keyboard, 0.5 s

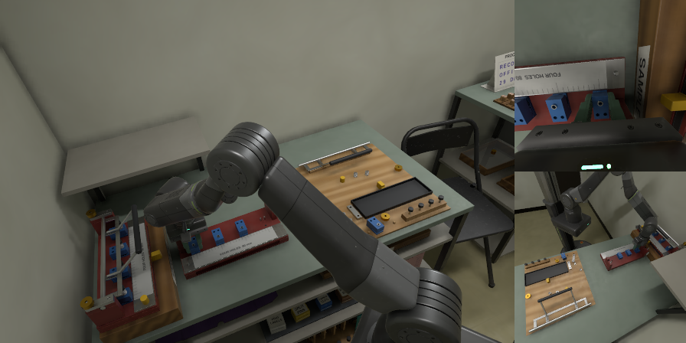R -278 796 633, 0 100 0, -93 0 -36, 27. Base. Camera 851, -6 63 77, 99 10 0

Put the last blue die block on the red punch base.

> d1 r6 z15
